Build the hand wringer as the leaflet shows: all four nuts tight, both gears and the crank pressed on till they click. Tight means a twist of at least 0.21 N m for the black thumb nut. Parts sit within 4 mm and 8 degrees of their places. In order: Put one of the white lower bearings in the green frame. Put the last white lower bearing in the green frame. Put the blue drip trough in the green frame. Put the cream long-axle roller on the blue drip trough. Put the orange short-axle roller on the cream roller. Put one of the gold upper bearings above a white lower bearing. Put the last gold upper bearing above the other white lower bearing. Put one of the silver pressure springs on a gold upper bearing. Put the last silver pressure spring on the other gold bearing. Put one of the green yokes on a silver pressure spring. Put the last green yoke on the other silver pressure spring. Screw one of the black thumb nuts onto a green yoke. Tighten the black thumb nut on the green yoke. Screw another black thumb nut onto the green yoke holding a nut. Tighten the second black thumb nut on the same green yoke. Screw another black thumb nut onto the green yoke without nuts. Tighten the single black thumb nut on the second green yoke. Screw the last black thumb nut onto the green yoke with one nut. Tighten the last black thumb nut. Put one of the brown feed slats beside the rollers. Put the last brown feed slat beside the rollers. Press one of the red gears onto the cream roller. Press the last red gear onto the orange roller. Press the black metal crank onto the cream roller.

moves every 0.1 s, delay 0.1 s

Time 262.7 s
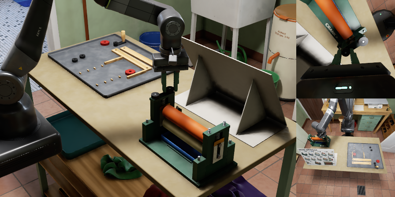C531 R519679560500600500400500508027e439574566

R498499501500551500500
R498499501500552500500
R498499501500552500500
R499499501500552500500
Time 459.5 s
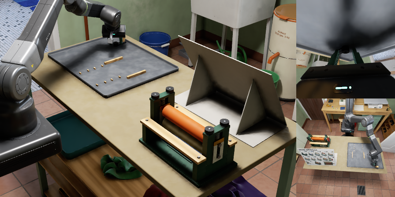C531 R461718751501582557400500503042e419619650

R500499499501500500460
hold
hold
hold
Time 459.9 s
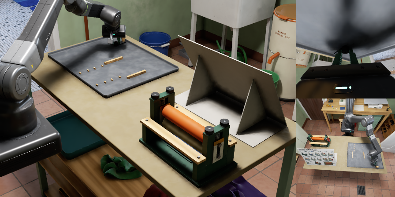C531 R461717751501582558400500503022e419619650

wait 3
R499484497499499500500
R500469493497498502500
R503465477494494504500
R507473458490489506500
R510481447488487507500
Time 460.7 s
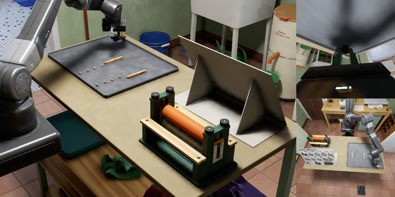C531 R461707744495585552400496496022e421610643

R511488443487487507500
R510494442487487507500
R511495441487487507500
R511497440486488506500
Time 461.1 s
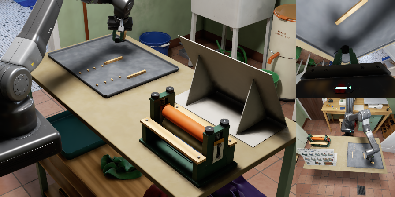C531 R465702720477592533404483479022e428604635

R512497440486488505500
R512498440486487504500
R512499440486487504500
R513498440485487504500
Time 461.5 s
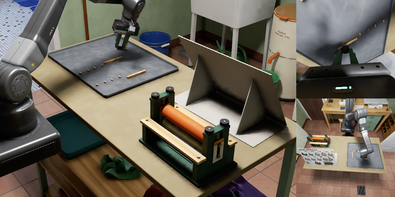C531 R470701695466594509410471466022e433601630

R514498440485487503500
R514498440485487502500
R514498440485487501500
R514498440485487501500
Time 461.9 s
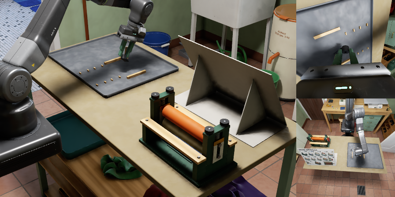C531 R475701669463591482419459458022e437600626

R514498440485487501500
R514498440486487500500
R515497440486487499500
R516496441485487499500
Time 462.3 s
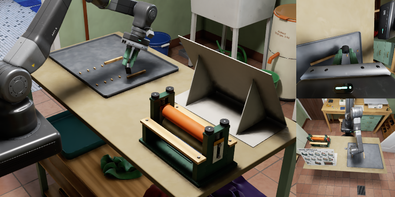C531 R481700644467584458428449453022e439598622

R516497441485487499500
R516497441485487498500
R516496441485487497500
R516496442486487496500
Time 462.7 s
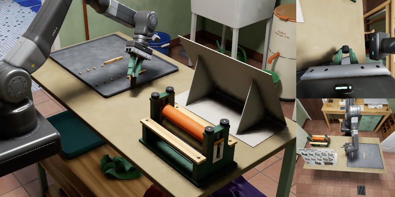C531 R487699619479573435436439453022e441596617

R516497443486487496500
R517497443486486496500
R517498443486486495500
R516499444487487494500
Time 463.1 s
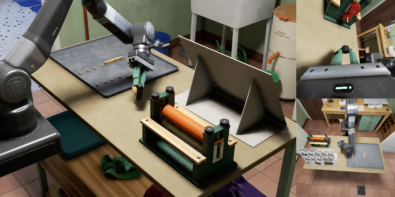C531 R494697594496559419442433454022e444594611

R515500448487488494500
R513502457489489495500
R510505467492491496500
R505508481496495498500
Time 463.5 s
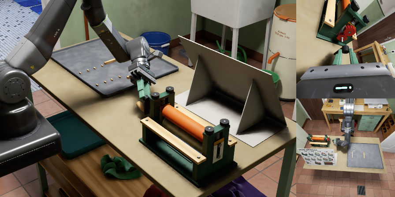C531 R500698573514543411444429457022e450595606

R502510493498498499500
R500507499
hold
hold
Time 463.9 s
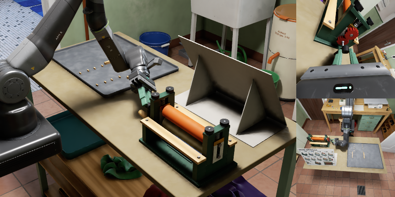C531 R501701570517540410444429457022e452597606

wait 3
R499499500
hold
R498499500
hold
hold
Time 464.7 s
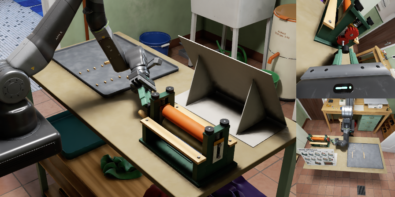C531 R500701570517540410445429457022e452597607

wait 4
R501505499
R502510497
R503508496
R503502495
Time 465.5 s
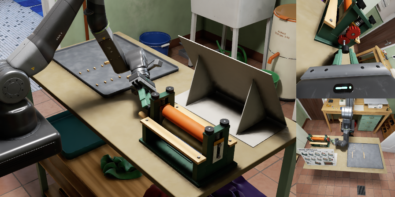C531 R501704570517540410445428457022e454599607

R503499495
R503499495
R503499495
R502499495
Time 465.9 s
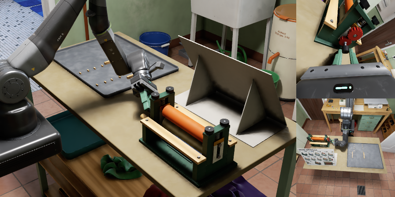C531 R503704568517540410444429457022e455599605

hold
hold
hold
R501500498
R503500495
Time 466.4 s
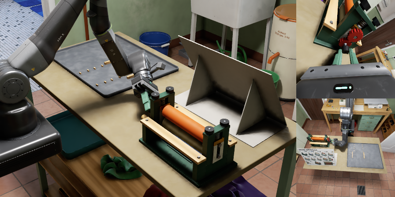C531 R503704567517540410445429457022e456599605

R503499494
R503499495
R503499495
R503499495
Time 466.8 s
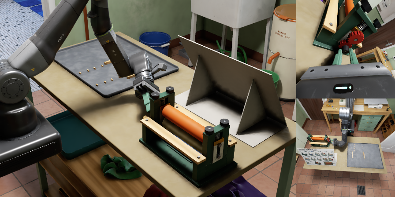C531 R505704565517540410445429457022e457600603

R502499495
hold
hold
R498499501
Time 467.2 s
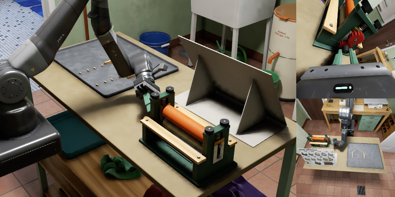C531 R505704564517541410445429457022e457599603

R496499504
R495499504
hold
hold
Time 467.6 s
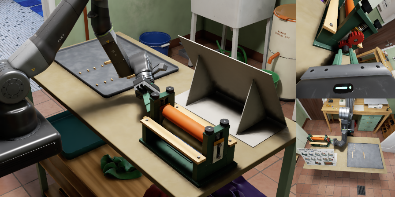C531 R505704565517541410445429457022e457599603

R497499502500501500510
hold
hold
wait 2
R498500501500500500500
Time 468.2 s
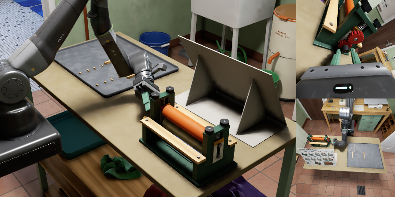C531 R504704566517541410445429457032e456599604

hold
hold
hold
R496490512
R494480524500500500511
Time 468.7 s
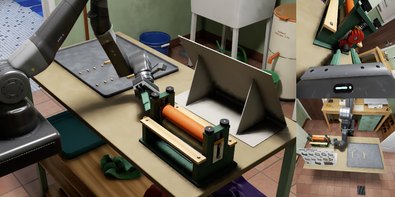C531 R504703567517541410445428457032e455599605

R493469527
R494462523500500500534
R495461517
R497467510
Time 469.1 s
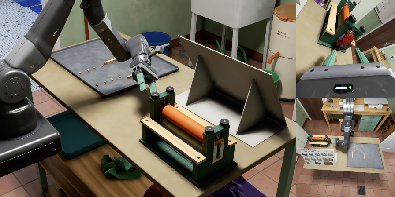C531 R502688578517541410445429457066e445590606

R499480504
hold
hold
hold
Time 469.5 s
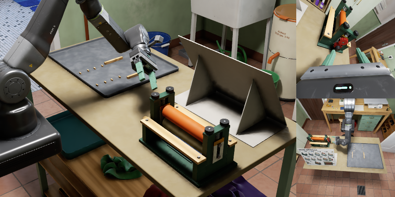C531 R502683579517541410445429457066e442588605

hold
hold
R499499500
hold
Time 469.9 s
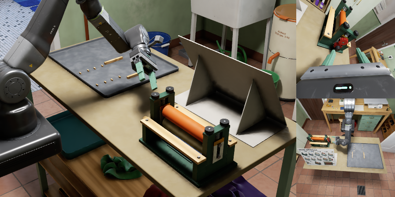C531 R502683579517541410445428457066e442588605

hold
hold
hold
hold
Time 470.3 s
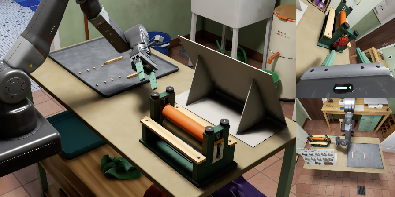C531 R502683579517541410445428457066e442588605

done
